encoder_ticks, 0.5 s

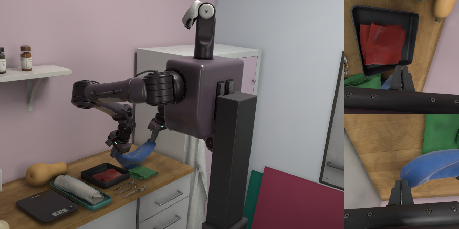R joints 0 -1 11 106 -27 -83 16, 515 -260 1023, 38 -1 -93, 1 100 -1, 2. L joints 79 19 -113 93 -45 -40 65, 528 8 1006, 53 -10 -84, 84 2 54, 2. Torso joints 940. Base. Camera -739 1156 1708, 60 -75 -27, -77 -64 6
2045,2040,2172,3256,1746,1103,2233,2,2949,2262,762,3109,1537,1589,2784,2,940,0,0,2048

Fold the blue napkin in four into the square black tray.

1998,2035,2178,3291,1741,1116,2233,3,2931,2270,760,3140,1534,1555,2797,3,940,0,0,2048
